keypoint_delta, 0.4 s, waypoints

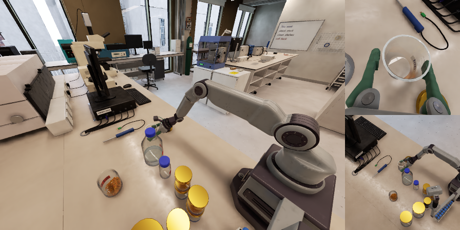R -134 520 548, -78 62 7, 9 0 100, 100. Camera 1484, 0 57 82, 100 0 0

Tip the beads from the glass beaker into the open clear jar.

R514484499
